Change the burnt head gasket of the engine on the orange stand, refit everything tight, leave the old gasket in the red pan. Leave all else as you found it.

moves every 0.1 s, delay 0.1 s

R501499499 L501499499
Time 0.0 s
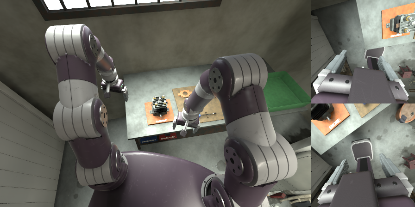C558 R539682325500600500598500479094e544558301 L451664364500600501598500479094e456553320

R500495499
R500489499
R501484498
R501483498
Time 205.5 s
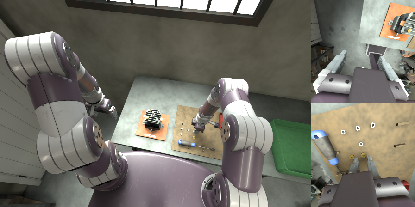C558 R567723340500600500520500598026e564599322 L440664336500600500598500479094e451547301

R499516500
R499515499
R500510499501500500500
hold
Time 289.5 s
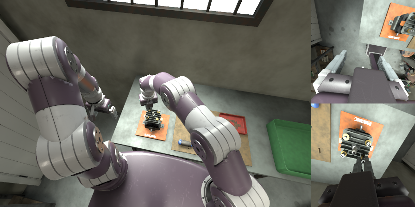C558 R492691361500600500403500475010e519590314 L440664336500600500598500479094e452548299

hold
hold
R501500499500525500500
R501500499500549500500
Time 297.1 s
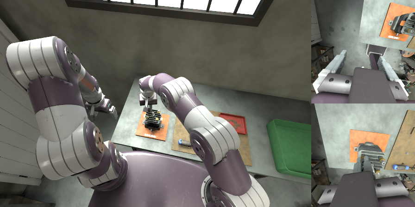C558 R492692361501600499599499488009e519591314 L440664336500600500598500479094e452548299

R500498500501558501500
R500498500501558500500
R500498500501558500500
R500498500501558500500
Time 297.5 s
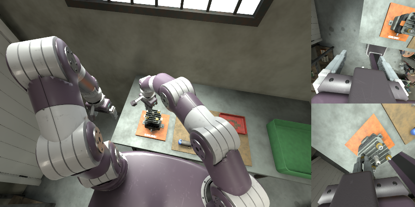C558 R492692361500600499555499416009e519590314 L440664336500600500598500479094e452548299

R500498500501558500500
R500498500501558500500
R500498500501558500500
R500498500501558500500
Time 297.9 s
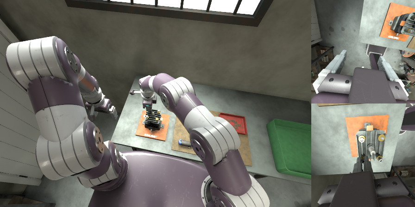C558 R492692361500600499471499404009e519591314 L440664336500600500598500479094e452548299

R500498500501554500500
R500498500501534500500
hold
R500498500501502500500
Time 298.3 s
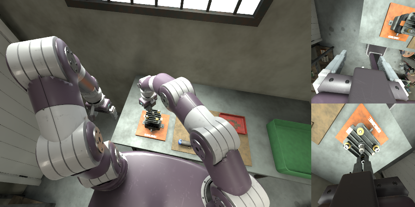C558 R492692361500600499427500431009e519591314 L440664336500600500598500479094e452548299

hold
hold
R500498499501475500510
R501498499501451500508
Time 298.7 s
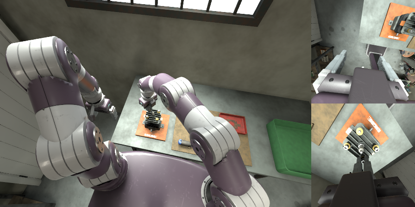C558 R492692361500600500445500416019e519590314 L440664336500600500598500479094e452548299

R501499499500442500500
R501500499500441500500
R501499499500441500500
R501499498500442500500
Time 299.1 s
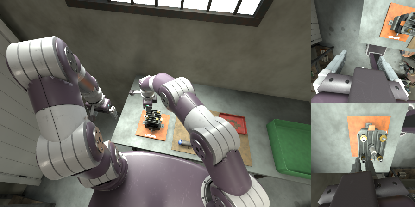C558 R492692361500600500519500402017e519590314 L440664336500600500598500479094e452548299

R501499498500442500500
R501499498500442500500
R501499499500442500500
R501499499500442500500
